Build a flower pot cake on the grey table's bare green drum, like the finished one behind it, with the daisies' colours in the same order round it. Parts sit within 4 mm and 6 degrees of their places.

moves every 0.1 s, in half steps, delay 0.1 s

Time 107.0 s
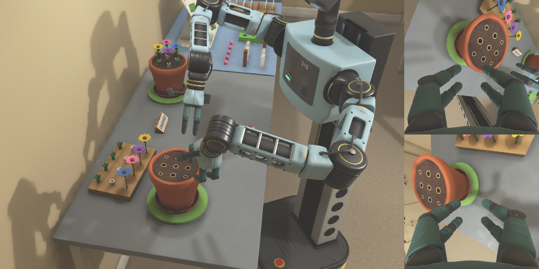C538 R490710524486589456499544590036t518474631i519526631m481526631r481474631e506647623 L499700467480589542471454584035t519526631i519474631m481474631r481526631e585669436

R559520549517546512500 L555470503482498500500
R558520547516546510500e507466468 L555470503482498500500
R556520546518546509500 L554470501482498500500
R555520545518546509500 L552470502482498500500
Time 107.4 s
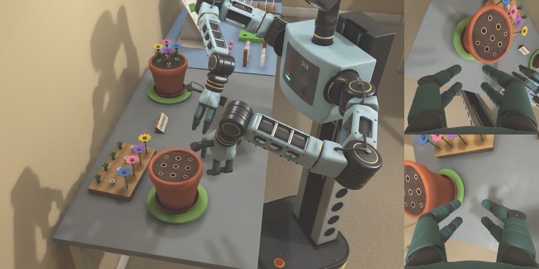C538 R501714533469591472523536590036t518474631i519526631m481526631r481474631e508641622 L509694467478592531470463588035t519526631i519474631m481474631r481526631e592666434

R557520544520546508500 L553472503482498500500
R557520544519546507500 L553470503482498500500
R556520542520546506500 L553470503480498501500
R554520543520546504500 L553470503480498501500
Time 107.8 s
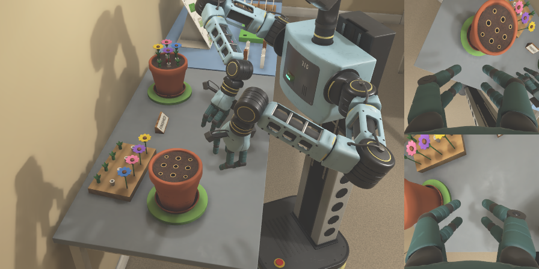C538 R510718540460591490544529585036t518474631i519526631m481526631r481474631e509638613 L518690466477595521469472591035t519526631i519474631m481474631r481526631e598664432

R554520543521546503500 L553470503482498500500
R557520544521546501500e510498433 L553470503482498500500
R557520544521546501500e509502436 L551470504482498500500
R557520544521544501500 L553470503482498500500
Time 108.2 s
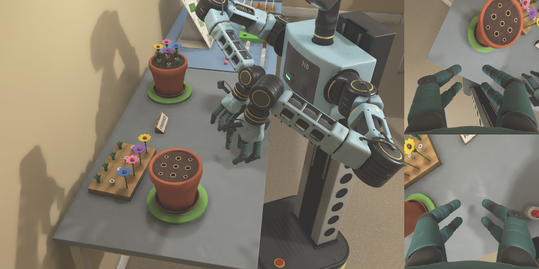C538 R519721548458590512565521573036t518474631i519526631m481526631r481474631e509637603 L526685466476597510468482593035t519526631i519474631m481474631r481526631e603662431

R557520544520546499500 L553472503485498501500
R557522546521546497500 L553472503485498501500
R560524546520546495500 L551472504485498501500
R564524549520546495500 L551472504487498500500
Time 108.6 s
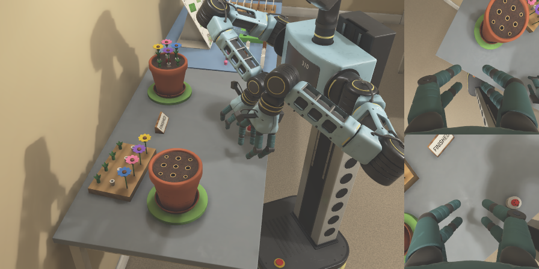C538 R528725555465588532582513556036t518474631i519526631m481526631r481474631e510639594 L535680466475597501467491594035t519526631i519474631m481474631r481526631e607660431

R565526553519544493500 L550474503488498499500
R570528557519546493500 L546476502490500498500
R573532560518544491500 L541480502491500500500
R573536558516540492500 L538484504493500499500
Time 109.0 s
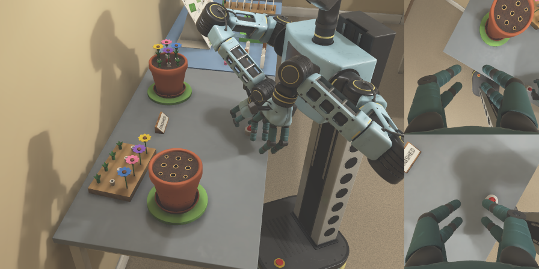C538 R540729564478585549594505533036t518474631i519526631m481526631r481474631e510644589 L542676466475597494466497594035t519526631i519474631m481474631r481526631e612659431

R559532549513530494500 L529488504
R538520533 L517494503
hold
R507502505499504498500
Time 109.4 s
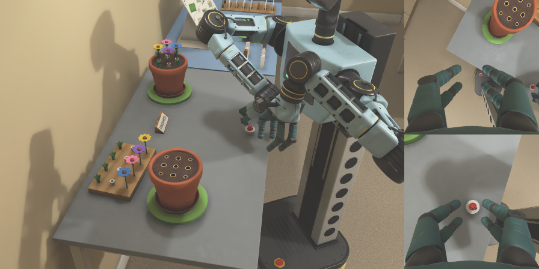C538 R549734571489582557598501518036t518474631i519526631m481526631r481474631e509649586 L547675466475596492466499594035t519526631i519474631m481474631r481526631e614658431

R502500504499502498500
R501500502
hold
hold
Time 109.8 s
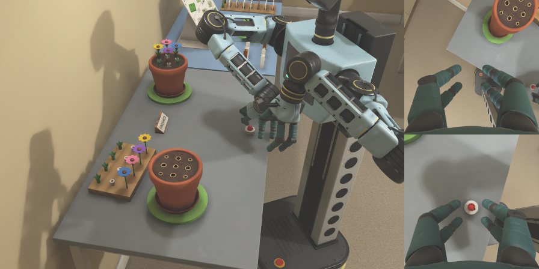C538 R549734571490582557599500517036t518474631i519526631m481526631r481474631e509650587 L547675466475597492466499594035t519526631i519474631m481474631r481526631e614658431

L502498504
R500502504 L503498505
hold
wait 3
R497520521t500501500i500498500m500498500r500501500
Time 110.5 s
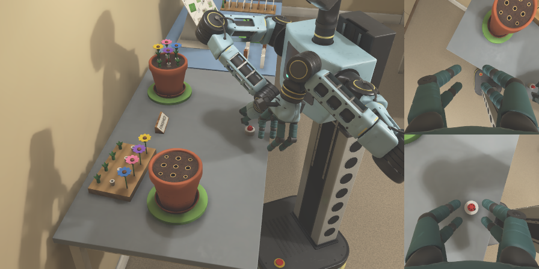C538 R549734572490582557599500517036t518474631i519526631m481526631r481474631e509650587 L547675466475597492466499594035t519526631i519474631m481474631r481526631e614658431

R494540538t500503500i500495499m500495499r500505499
R493548546t500501500i500498500m500498500r500501500
R493544541t500503499i500495499m500495499r500505499 L500498504
R496534529t500501500i500499500m500498500r500501500
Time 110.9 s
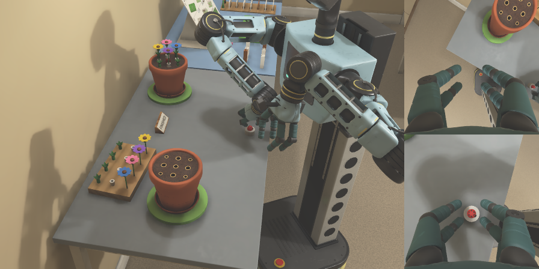C538 R548740577490582557599500517031t518476631i519523630m481523631r481477630e508652588 L547675466475597492466499594035t519526631i519474631m481474631r481526631e614658431

R498526519t500503500i500496500m500496500r500504500
R501516511t500500501i500499500m500499500r500501500
Rt500502500i500496500m500496500r500504500
Rt500500501i500502501m500502501r500498501
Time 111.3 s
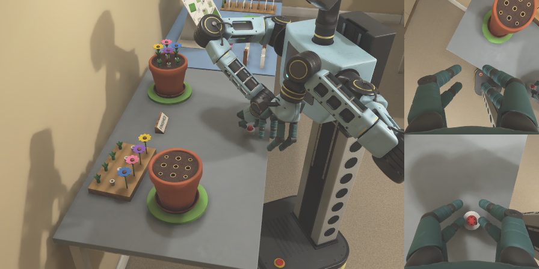C538 R548744580490582557599500517027t518477631i519520630m481520630r481479630e507654589 L547675466475597492466499594035t519526631i519474631m481474631r481526631e614658431

Ri500503501
hold
Rm500502500
R501504502t500506500i500495500m500495500r500505500
R501512502498500501500
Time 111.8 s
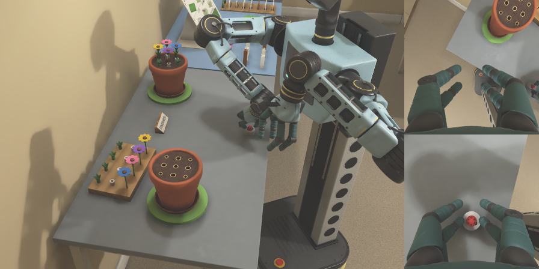C538 R548745580490582557599500517028t518478632i519522631m481522631r481478631e507654589 L547675466475597492466499594035t519526631i519474631m481474631r481526631e614658431

R503514501t500506500r500505500
Rt500506500i500495500m500494500r500505500
Rt500506500i500495500m500499500r500501500
Rt500506500i500495500r500500499
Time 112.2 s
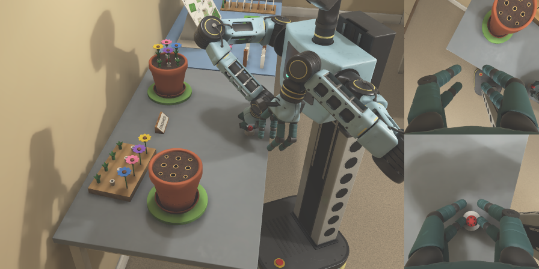C538 R548746580490582556599500517016t518485632i519517631m481517631r481482631e507655588 L547675466475597492466499594035t519526631i519474631m481474631r481526631e614658431

Rt500506500i500495500r500500499
Rt500506500i500495500
Rt500506499i500495500
Ri500495500r500499500
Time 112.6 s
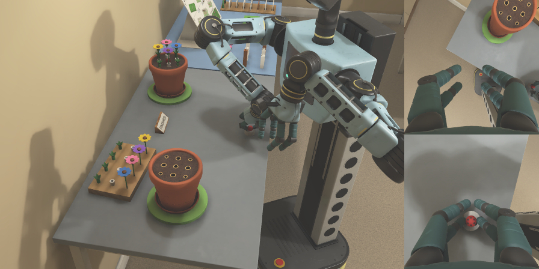C538 R548746580490582556599500517003t518492632i519511631m481517631r481481631e507655588 L547675466475597492466499594035t519526631i519474631m481474631r481526631e614658431

Ri500495500
Ri500498499m500498499r500501500
R498500501
R498496501
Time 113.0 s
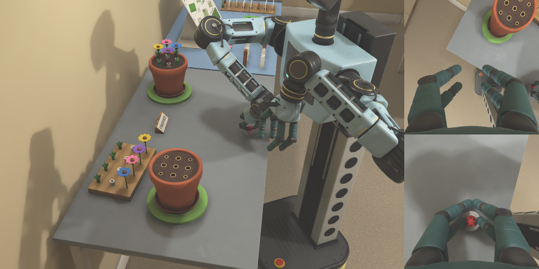C538 R548746579490582556599500517000t518495631i519508632m481517631r481481631e507655588 L547675466475597492466499594035t519526631i519474631m481474631r481526631e614658431

R499492503m500498500
R501490502
R501488502
R501486502
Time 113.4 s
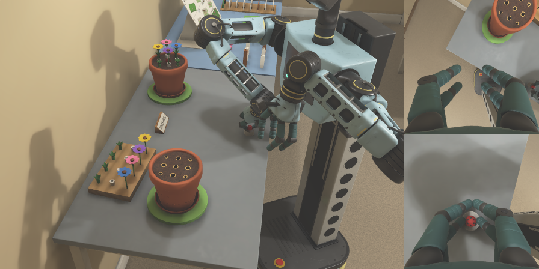C538 R548745579490582556599500517000t518495631i519509631m481516631r481481631e507655589 L547675466475597492466499594035t519526631i519474631m481474631r481526631e614658431

R502480504
R502472504
R492462488500494500500
R473454462501486502500
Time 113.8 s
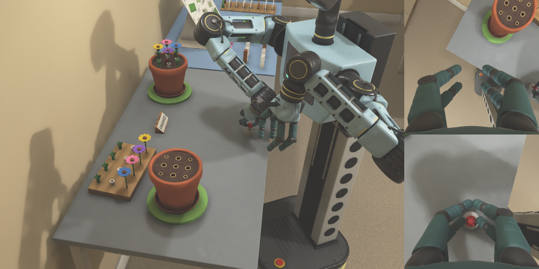C538 R548741579490582556598500517000t518495631i519509631m481516631r481481631e507653590 L547675466475597492466499594035t519526631i519474631m481474631r481526631e614658431

R455446435501474502500
R441442415500462500500
R437442406500454500500
R435444407500450500500
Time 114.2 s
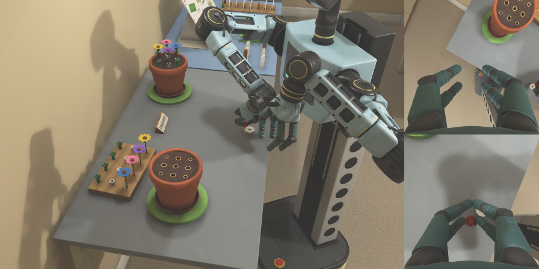C538 R540733568481582554595500532000t518495631i519509631m481516631r481481631e509647589 L547675466475597492466499594035t519526631i519474631m481474631r481526631e614658431

R440448411501448502500
R442450417501448502500
R444454420499448503500
R446454424498448501500
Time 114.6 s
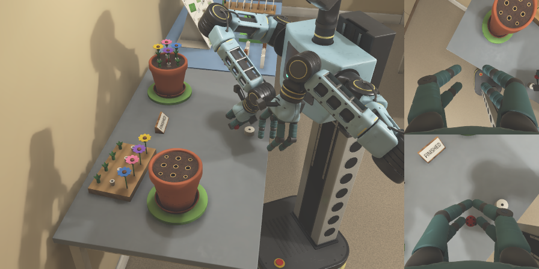C538 R529724553467582547582500558000t518495631i519509631m481516631r481481631e512643585 L547675466475597492466499594035t519526631i519474631m481474631r481526631e614658431

R448456425498448501500
R449458427498448501500
R452458428499446503500
R452460428499446503500
